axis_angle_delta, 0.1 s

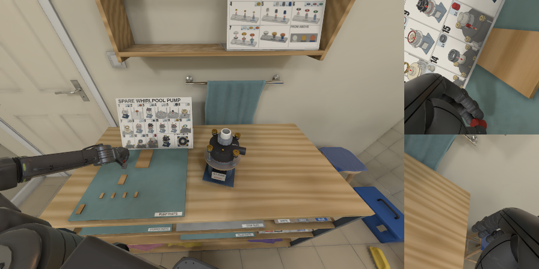R 419 -383 383, 0 0 -100, 100 0 0, 81, tips 13 -10 103, 18 89 104, 3 90 105, -11 90 102, -24 88 86. L 415 549 43, -6 33 -94, -99 -16 0, 8, tips 13 -30 105, 20 -48 105, 6 -51 105, -8 -33 49, -18 -34 44. Base. Head 18 42. Camera 132 26 616, 71 23 -67, 31 -95 0

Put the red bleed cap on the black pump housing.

right position: -0.1 0.0 0.0; rotation: 0.26 -0.97 0.00 0.1
left position: 2.0 -4.0 4.6; rotation: -0.22 0.06 -0.97 6.7; gripper: 0.0; thumb: 0.1 -1.1 -0.4; index: -0.1 0.5 -0.2; middle: 0.0 0.5 -0.2; ring: -0.1 -0.1 -0.1; little: 0.0 -0.1 -0.1
base: 0.0 0.0 0.0
